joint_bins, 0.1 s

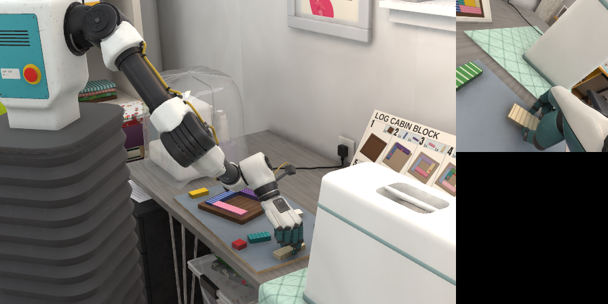R joints -32 42 87 13 -79 136, 106 -583 28, 0 0 -100, -59 -81 0, 14, tips 15 26 124, 16 66 125, 6 44 72, -10 40 64, -21 39 57. Torso joints 448. Base. Camera -1312 -894 841, 89 29 -35, 29 -95 -5

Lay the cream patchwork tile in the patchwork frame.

124 132 134 132 126 131 0 128 128 128 128 128 128 128 128 127 128 128 127 128 129 126 128 128 128 128
